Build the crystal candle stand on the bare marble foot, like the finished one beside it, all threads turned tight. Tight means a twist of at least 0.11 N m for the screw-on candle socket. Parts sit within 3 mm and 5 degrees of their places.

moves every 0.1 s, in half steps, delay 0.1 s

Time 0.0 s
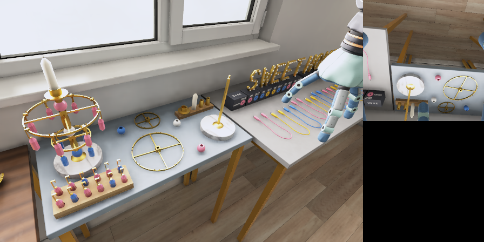C538 R588566345500600500401500486142t500418647i571541647m429541647e578465268

hold
B504499504
B513495516
B526491531
B539487545
B549484556
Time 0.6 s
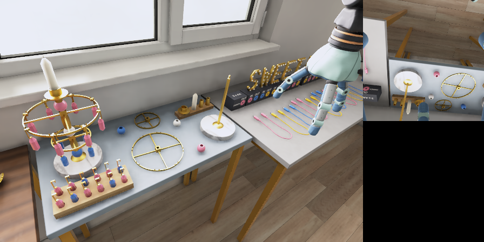C538 R582565355500600500403500477142t500418647i571541647m429541647e578465278

B555483563
B559482568
B559482568
B555483564
B548486556
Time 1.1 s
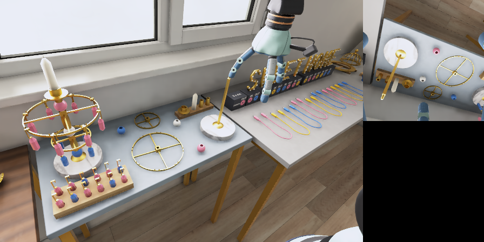C538 R558566386500600499411500454142t500418647i571541647m429541647e574465310

B538488544
B526492531
B513496517
hold
hold
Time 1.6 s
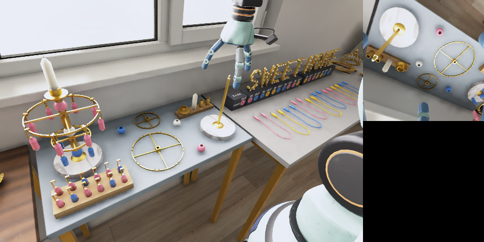C538 R545566396500600499416500445142t500418647i571541647m429541647e569465322

hold
hold
hold
hold
hold
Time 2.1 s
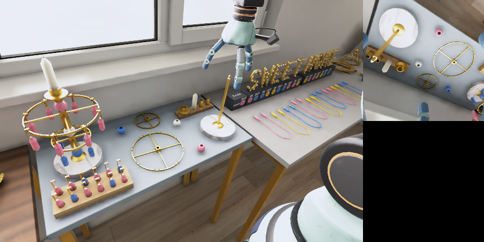C538 R546566396500600499416500445142t500418647i571541647m429541647e569465322

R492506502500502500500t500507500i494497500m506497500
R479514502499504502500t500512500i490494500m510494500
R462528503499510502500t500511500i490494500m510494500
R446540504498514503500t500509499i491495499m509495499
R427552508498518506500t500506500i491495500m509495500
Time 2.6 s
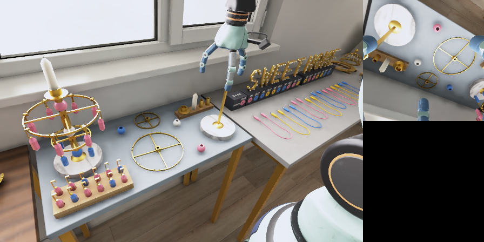C538 R538571396499600499413498451121t500431647i559534647m441534647e566467326

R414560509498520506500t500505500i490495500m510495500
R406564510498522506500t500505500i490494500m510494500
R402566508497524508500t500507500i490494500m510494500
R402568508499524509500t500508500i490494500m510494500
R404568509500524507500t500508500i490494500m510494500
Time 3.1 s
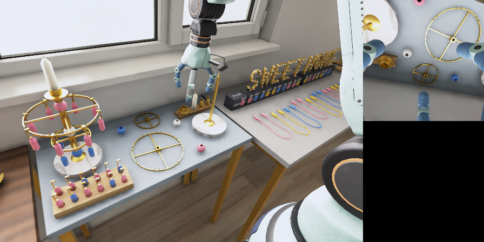C538 R513589399493600497405493470092t500441647i545526647m455526647e554476340

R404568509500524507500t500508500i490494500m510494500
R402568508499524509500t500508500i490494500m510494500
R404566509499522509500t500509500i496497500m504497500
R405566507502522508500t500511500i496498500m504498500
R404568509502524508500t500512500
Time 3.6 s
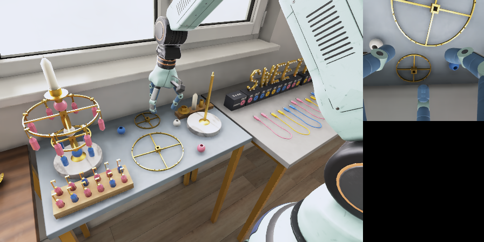C538 R487607401487599498401487492066t500455647i534519647m466519647e538491350

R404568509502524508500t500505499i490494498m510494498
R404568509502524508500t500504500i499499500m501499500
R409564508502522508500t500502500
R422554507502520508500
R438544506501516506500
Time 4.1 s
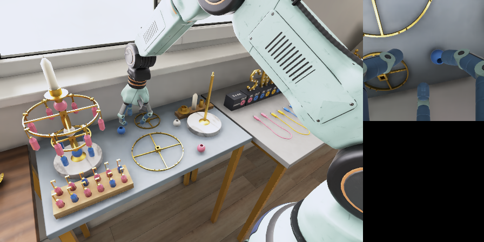C538 R462624403482598502403481513057t500463647i531518647m469518647e523509355

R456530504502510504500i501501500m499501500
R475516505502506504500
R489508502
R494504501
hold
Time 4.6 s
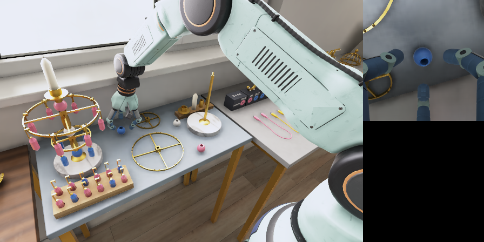C538 R455629403480598504404479518058t500463647i532518647m468518647e520516355

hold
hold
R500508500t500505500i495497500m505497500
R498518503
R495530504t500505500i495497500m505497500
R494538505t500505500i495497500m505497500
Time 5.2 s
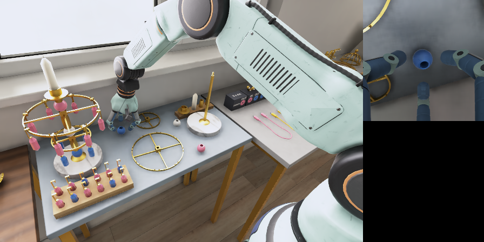C538 R454633404480598504404479518048t500468647i528516647m472516647e519519356

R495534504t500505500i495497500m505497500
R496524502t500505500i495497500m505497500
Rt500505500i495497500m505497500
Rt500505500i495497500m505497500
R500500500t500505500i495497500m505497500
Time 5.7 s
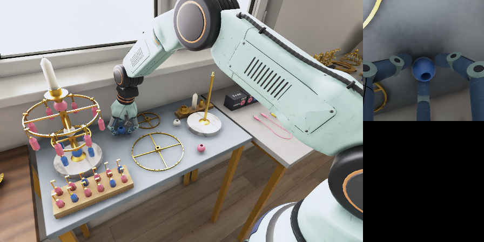C538 R454638405480598504404479518032t500476647i521512647m479512647e517523357

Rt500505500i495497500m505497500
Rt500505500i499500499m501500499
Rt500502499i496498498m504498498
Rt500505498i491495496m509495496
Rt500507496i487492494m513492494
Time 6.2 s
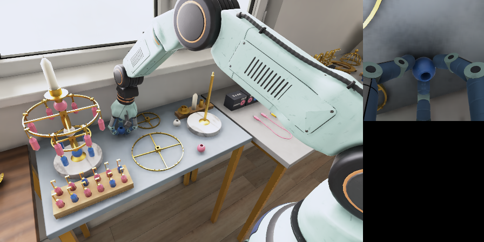C538 R454638405480598504404479518027t500479647i519511647m481511647e517523357

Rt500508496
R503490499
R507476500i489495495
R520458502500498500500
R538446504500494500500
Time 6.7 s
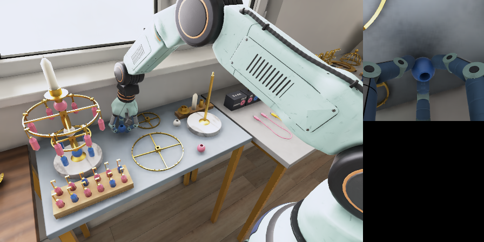C538 R456633405479598504404479517026t500479646i518510646m481510647e519518357

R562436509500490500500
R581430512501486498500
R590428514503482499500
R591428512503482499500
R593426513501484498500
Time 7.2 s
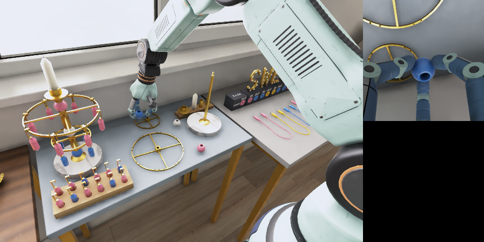C538 R477615408478598503402478504026t500479646i518510646m481510647e534499355

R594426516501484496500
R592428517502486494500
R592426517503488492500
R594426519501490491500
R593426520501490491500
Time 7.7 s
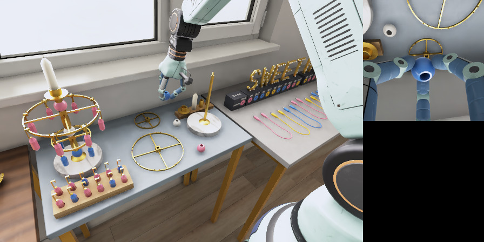C538 R502595412482598503402482491026t500479646i518510646m481510647e549484349

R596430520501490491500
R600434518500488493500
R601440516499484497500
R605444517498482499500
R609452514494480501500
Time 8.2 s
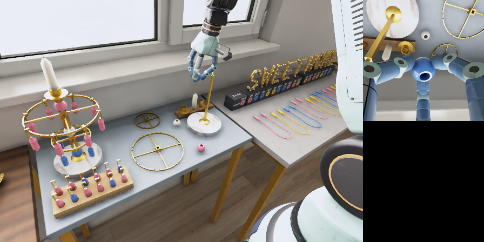C538 R529577417485599501403486479026t500479646i518510646m481510647e562476343

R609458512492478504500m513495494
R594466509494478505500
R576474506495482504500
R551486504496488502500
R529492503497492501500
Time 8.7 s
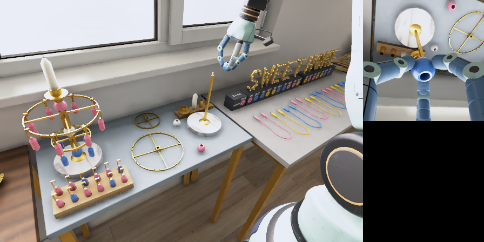C538 R551569419481598493409480463026t500479646i518510647m482510646e570474343

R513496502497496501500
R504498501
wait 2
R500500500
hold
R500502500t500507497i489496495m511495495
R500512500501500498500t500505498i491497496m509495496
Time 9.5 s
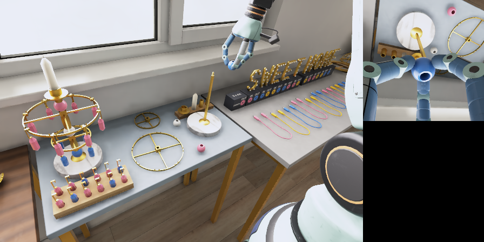C538 R553569419481598492410479462026t500479646i518510647m482510646e571475344

R500522500t500504498i492497497m508496497
R499532502i493497497m507497497
R497540501498500499500t500504499i494498498
R500540500t500503499m507498498
R500536500i495498498
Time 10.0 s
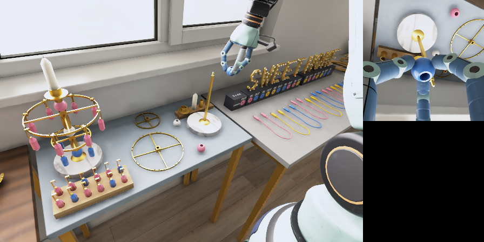C538 R553576419482598492410480462027t500479646i518510647m481510647e570477347

R502540501498500506500m506498498
R503546499496500512500
R504552501492500522500
R506552502488500528500
R506552502486500531500
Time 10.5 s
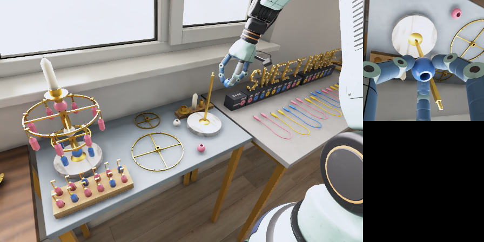C538 R553589419470595487413468463027t500479646i518511647m481511647e573483356

R506552502488500531500t500502499
R504558501491500523500
R502564501493500517500
R500570500i495499498
R501576498
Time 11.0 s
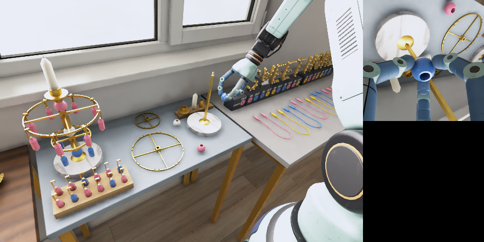C538 R554604419451584478423446467027t500478646i519510647m481511647e578496369

R501578498
R500578500
R500574500
R500566500
R500546500
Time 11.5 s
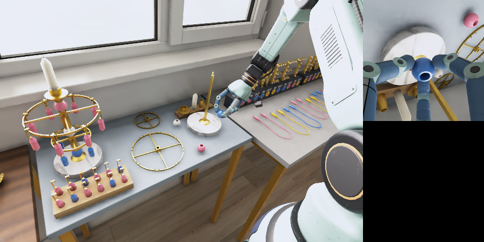C538 R554625419450584478423446467027t500478646i519511647m481511647e579508377

R500528500
R500512500
R500504500
hold
hold
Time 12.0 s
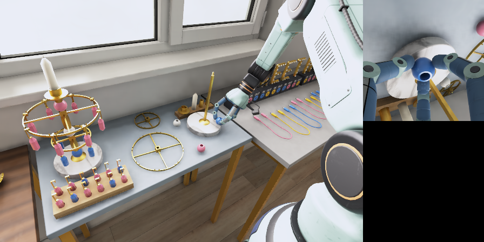C538 R554630419451584479422446467027t500478646i519511647m481511647e579510379

R500498500i497499499m504498498
R502496501t500501500i499500500m501499500
R506492502t500499500i501501500m499501500
R511484505t500497500i503502500m497502500
R519468511t500495500i504503500m496503500
R529458522502494494500t500492500i507504500m493504500
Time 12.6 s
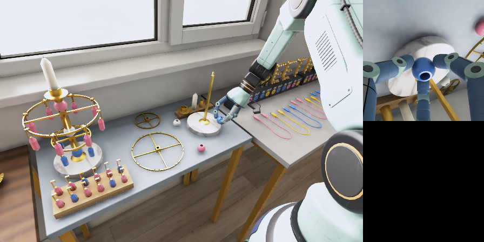C538 R555628420451584479422446467032t500476646i521512647m479512647e580508378

R534472550509480477500
R526492579516470463500
R493500595527474460500
R458500593533484467500
R440498587529488472500
